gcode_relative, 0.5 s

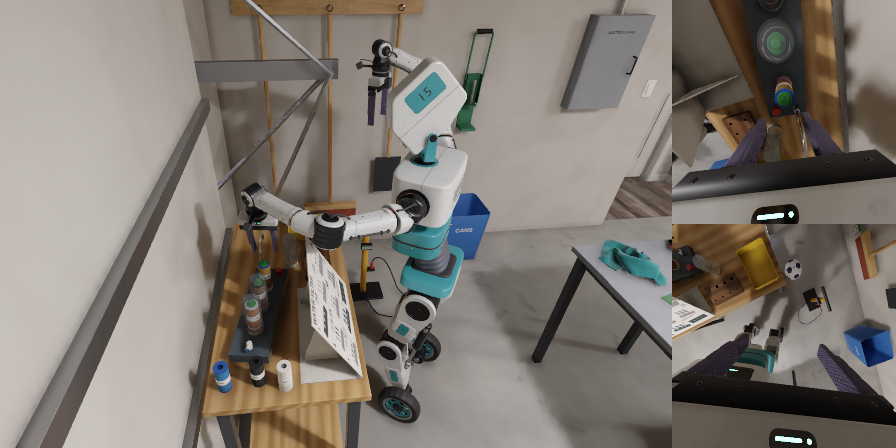R 329 -188 541, 0 0 -100, 0 -100 0, 128. L 507 405 213, 7 -18 -98, 91 40 -1, 66. Base. Camera -220 1298 1105, 36 -74 -57, -89 -45 1

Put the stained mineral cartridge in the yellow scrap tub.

T2 G91 G1 X-1.4 Y16.9 Z-13.8 A-0.8 B-0.2 C0.1 S66.0
